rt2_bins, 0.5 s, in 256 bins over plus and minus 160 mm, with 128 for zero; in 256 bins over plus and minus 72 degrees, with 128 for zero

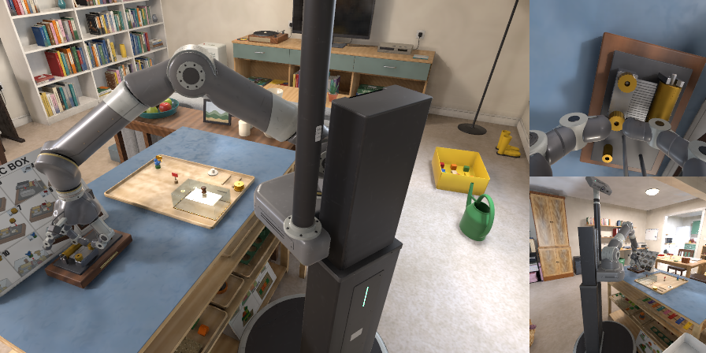R 338 601 874, 0 0 -100, 68 74 0, 11, tips 0 -19 158, 30 114 166, 0 15 160, -30 119 162. Base. Camera -539 561 1566, 72 -45 -54, -53 -85 0

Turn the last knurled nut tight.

0 128 128 128 128 128 74 234 128 124 129 128 128 128 128 132 130 128 128 128 128 128 128
